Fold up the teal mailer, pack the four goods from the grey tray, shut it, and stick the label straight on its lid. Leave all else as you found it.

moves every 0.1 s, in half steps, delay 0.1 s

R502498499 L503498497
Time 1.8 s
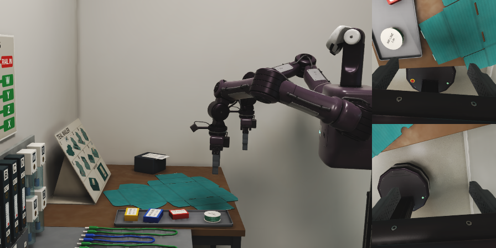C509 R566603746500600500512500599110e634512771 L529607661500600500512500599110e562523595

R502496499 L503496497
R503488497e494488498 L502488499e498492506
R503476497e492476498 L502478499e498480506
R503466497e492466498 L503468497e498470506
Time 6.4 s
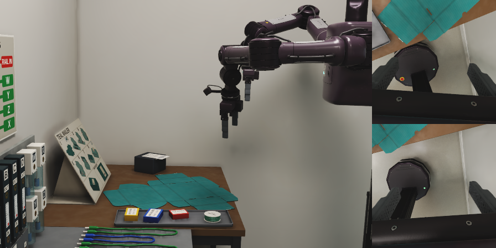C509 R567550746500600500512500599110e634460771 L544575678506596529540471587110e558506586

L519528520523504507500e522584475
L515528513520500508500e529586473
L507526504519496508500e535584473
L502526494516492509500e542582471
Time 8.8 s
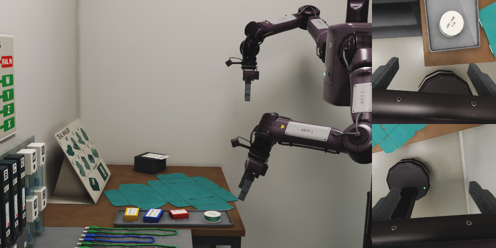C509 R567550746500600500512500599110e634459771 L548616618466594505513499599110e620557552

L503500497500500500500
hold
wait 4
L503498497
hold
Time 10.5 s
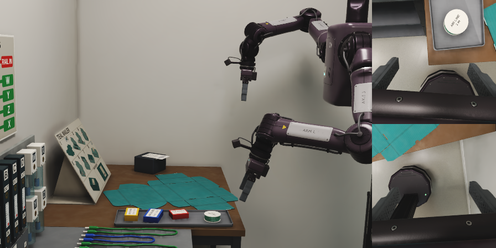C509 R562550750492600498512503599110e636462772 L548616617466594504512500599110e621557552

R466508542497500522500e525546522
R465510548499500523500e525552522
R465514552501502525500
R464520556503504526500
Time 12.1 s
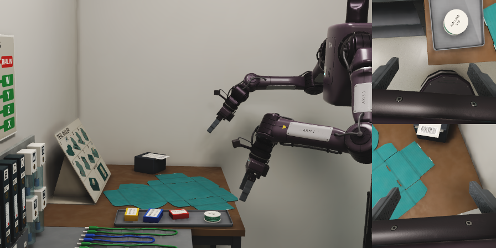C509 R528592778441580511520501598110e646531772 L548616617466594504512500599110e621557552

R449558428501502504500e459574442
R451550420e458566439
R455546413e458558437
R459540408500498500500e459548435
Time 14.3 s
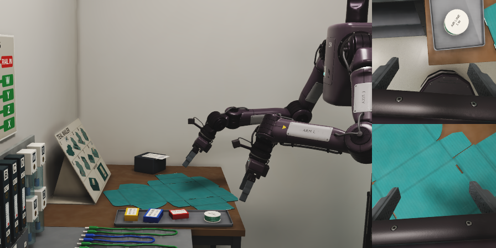C509 R502615720444583507512500599110e621562732 L548616617466594504512500599110e621556552

hold
B503497499
B510488497
B518476494
B526466490
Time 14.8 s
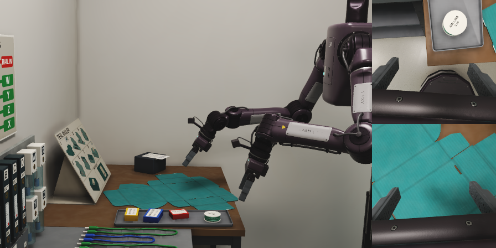C509 R500614723444582508513500599110e618562738 L546616620466594505513499599110e616557558

B532459488
B535455487
B535455488
B532459489
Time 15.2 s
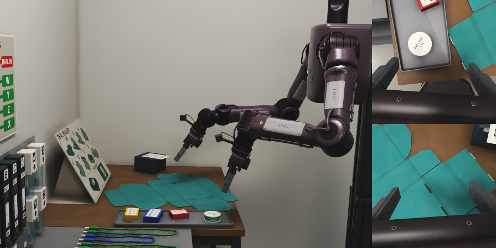C509 R490616752445583509517500599110e609562760 L532616647466594506517500599110e600557581

B526466491
B519475493
B510487496
hold
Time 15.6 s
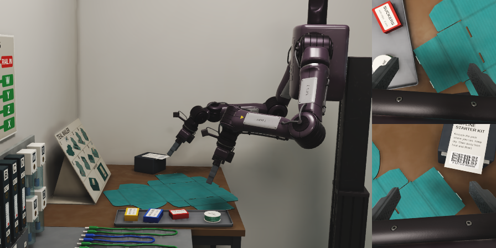C509 R484616771445583510519501598110e605562774 L524616665467594506519500598110e592556594

hold
hold
hold
L498500508
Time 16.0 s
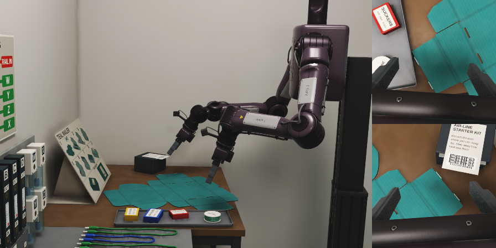C509 R485615769445583511519500598110e605562774 L524616663466594507519500598110e592556594

hold
hold
hold
hold
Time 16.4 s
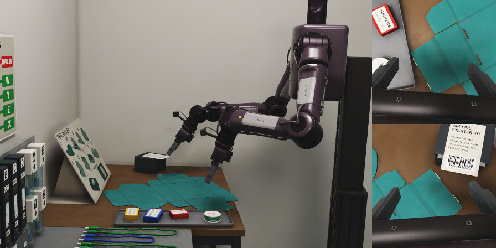C509 R484616770445583511519500598110e604562774 L523616665467594507519500598110e591556594

hold
R501530498500500500460 L502532501500500500460
R498562499500500500460 L499562502500500500460
R499568498500498500460 L499566498500498500460
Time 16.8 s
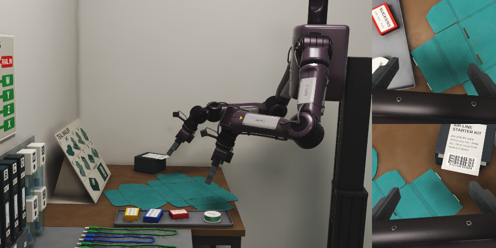C509 R485620770445583511519500598110e603562773 L524621665467594507519500598110e590555592

R501554498 L501556496
R503530497 L502532499499500502460
R504506499502500501460 L504508499499500502460
R504498499502500501460 L504498501502500501460
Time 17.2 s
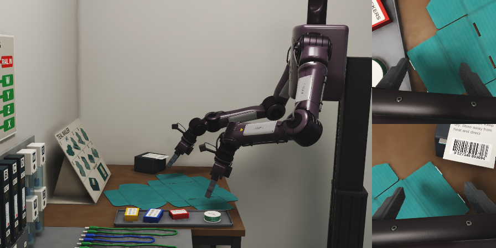C509 R484630769445583510518500598080e602561772 L523631664466594506518500598067e589554591

R504498501500500500460 L504498501500502500460
R502498501498500499460 L502498501500500500461
R500498500500500500460
R500498500500500500460 L502500501500500500500
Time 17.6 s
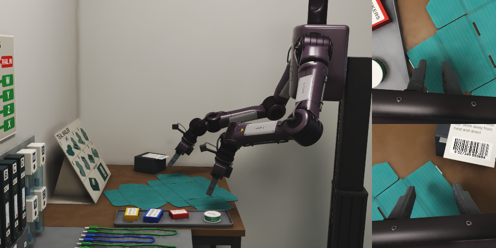C509 R484630770445583510518500598052e602561772 L524631664466594506519500598017e589554591

R502498501500500500469
hold
hold
hold
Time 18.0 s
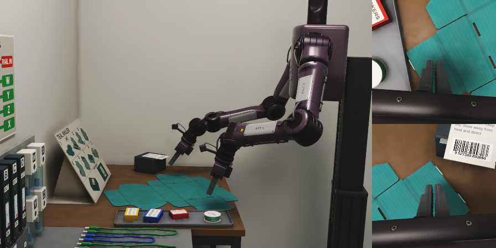C509 R484630770445583511518500598003e602561772 L524631664466594506518500598004e589554591

hold
hold
L504498501
L503498503
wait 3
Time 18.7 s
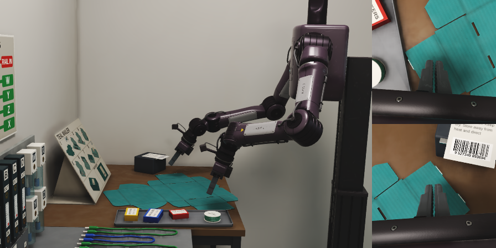C509 R484630770445583511518500598003e602561772 L524631665466594506518500598004e589554591

R502524501 L502526501
R501548502499500502500 L502550501
R501550502 L500548500
R502538499 L500536500
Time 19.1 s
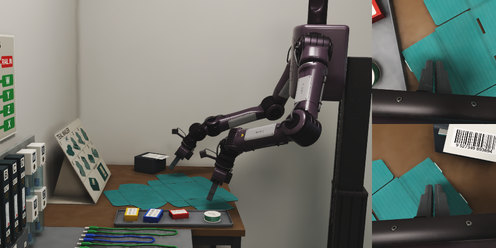C509 R484637770444582510518500598003e600561771 L524638665467594506518500598004e588554592

R502526499 L502528501
R502518501 L502520499
R504514501 L504514499
R504510499 L502510501
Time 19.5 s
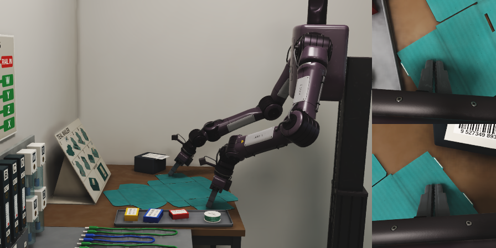C509 R484643770444582510518500598003e597561769 L523643665466594506518500598004e587555594

hold
hold
R522510511500500494500 L499510504
R542510521498500491500 L493512508
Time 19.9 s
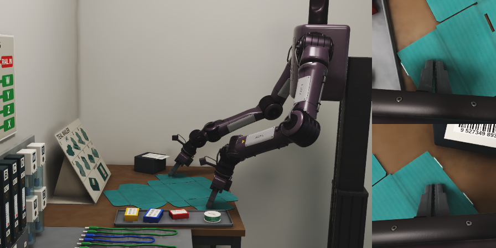C509 R485643770444582510518500598003e598561769 L523644665466594506518500598004e587555594

R555510531499500489500 L486512511
R557510532499500489500 L484512510
R555510531498500487500 L480512511e483504514
R558510530498500487500 L474512509
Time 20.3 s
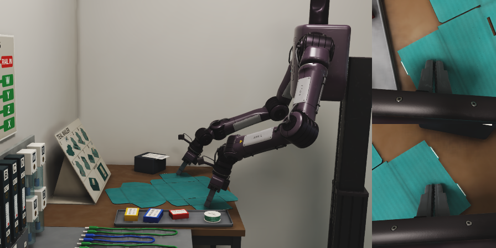C509 R496643776449586509518500598002e606562774 L521643667466594506519500598004e585556597

R559510526500500487500 L470512508
R560510522500500487500 L467512507
R559512518498502487500 L463512506
R559512513498502485500e529498515 L461512505
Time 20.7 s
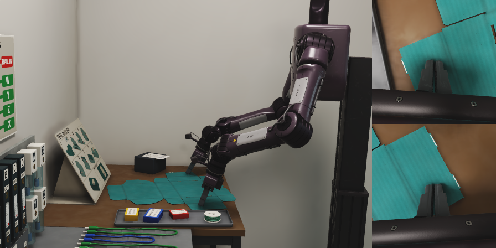C509 R506643781454589508518500598003e613563777 L515643669467594506519500598003e583557600

R556512508498500485500 L457512504
R553512505498500487500 L455512503
R548512500499500489500 L451512502
R545510495499500489500 L452512500501500502500
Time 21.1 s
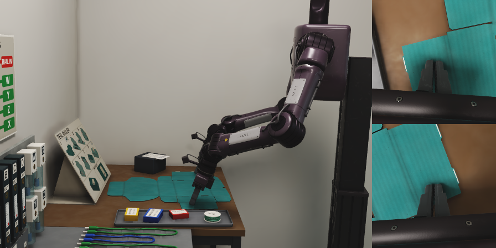C509 R516643782461592507519501598003e620563779 L506643671467594506519500598003e579558605

R543510490499500489500 L448512499500500506500
R539510487 L449510497502498509500
R532510485 L453510496502498509500
R530510482499498496500 L452510498502500509500
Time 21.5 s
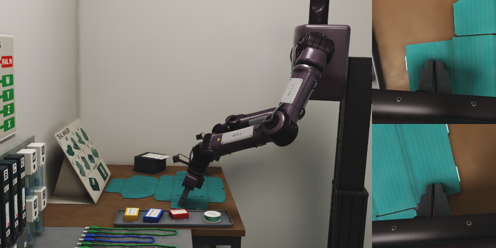C509 R523643780464593507519500598003e625563779 L496643671463592507518500598003e574558609

R527510479 L454510499502500509500
R525508480 L461506497502500509500
R517494486499500496500 L478480497
R509478492 L498450501501500502506e499492481
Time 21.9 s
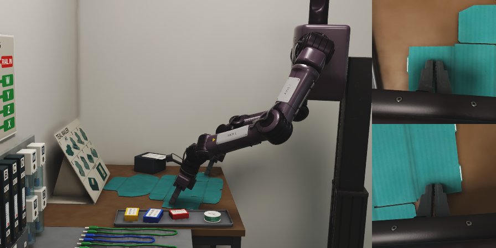C509 R527643777465594507519500598003e630563779 L488643671458590508519500598004e571557611

R506456493 L537444522501500504500e512496474
R519448487499500502510 L576462540501500504511e525504478
R533460474497500510500 L595478552501500504500e527506487
R542476465495500515518 L594490555500500506507
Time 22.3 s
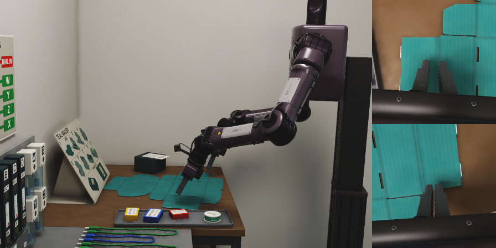C509 R529635774465593506519501598003e634563779 L497633678456589509519500598015e574557606

R544488459495500515500 L592498555500500506500
R542494458495502515507 L592498555501500504505
R539496462494502513500 L590498554501500504500
R536496465495500511503 L586498553501500504504
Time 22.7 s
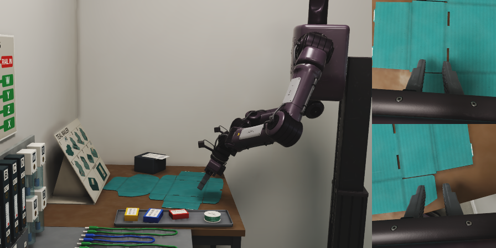C509 R539632765454589503519507598027e647559781 L518632690452587509519500598026e577558605

R529496473497500510500 L571498542501500504500
R521498479498500508500 L552498530
R512498489 L529498515
L510500503
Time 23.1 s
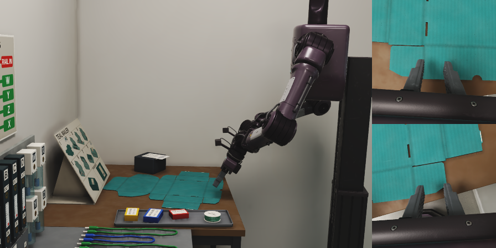C509 R545631760448586500519511598030e655556782 L533632699450586509519500598030e574558608

hold
L501500498
hold
hold
R503502497
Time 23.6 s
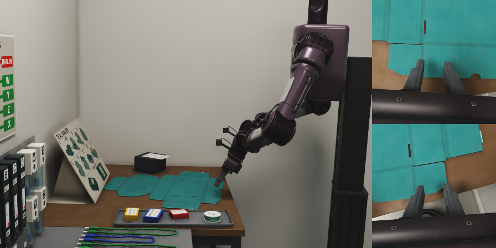C509 R544631760449586501519510598030e655556782 L533632699450586509519500598030e574558609

hold
hold
hold
R478500510502500501496 L477500480501500498495e504498487
R455502524503500497489 L449502462501500498489e515498479
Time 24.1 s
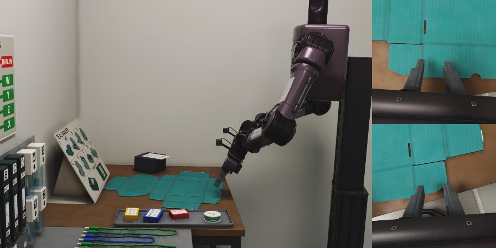C509 R544632760449586501518510598030e654557782 L532632698450586509519500598030e574557607

R435504535504500495500 L428506449499500496500e522502482
R425506540506500495483 L417506444500500494483e520504489
R422506543506500493500 L413504441500500494500e509502497
R424504544506500493486 L417504442500500494485
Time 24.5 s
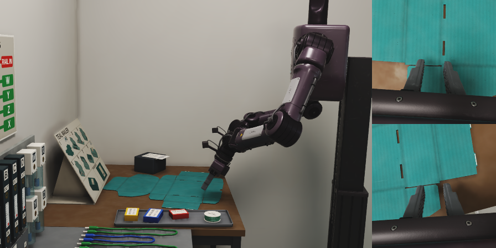C509 R529634769452588504519506598015e638562780 L515633687453588509519500598017e578558604

R424502544506500493500 L417504444500500494500
R429504541506500495500 L419506444497500495500
R442514535504500495500 L427512451497500495500
R460526523503500497500 L444520462
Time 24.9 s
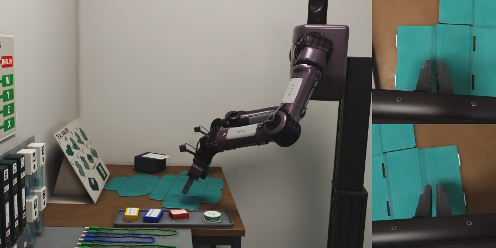C509 R514635778455589507519502598006e624563779 L498635676457590508519500598007e576557606

R480528511 L469526478
R497526503502500501503 L492528491500500500503
R504522501500500500503 L502524499500500500503
R504518499500500500503 L502520499500500500503
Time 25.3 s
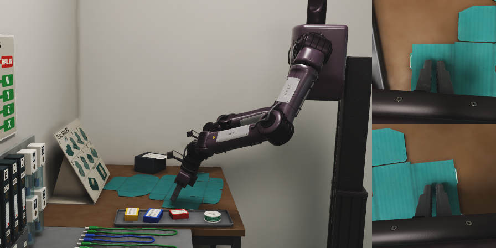C509 R508642781457590508519500598006e616563778 L490642671459591508519500598007e572557610

R502514501 L501516498500498500503
R503510497 L503512497500500500503
R517512484499500496500 L512512487499500498497
R532512470498500491500 L521512473497500495500
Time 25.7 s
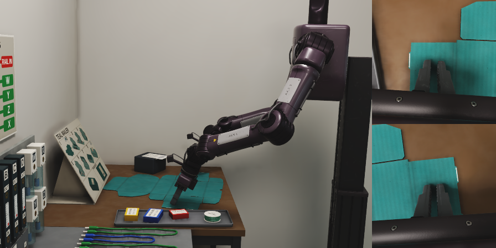C509 R508643781457590509519500598008e616563777 L490643670459591508519500598010e572557610

R542512465497498489503 L526512468498500493500
R545514468497498489503 L525512472
R538512478498498491497
R530512492 L507512496
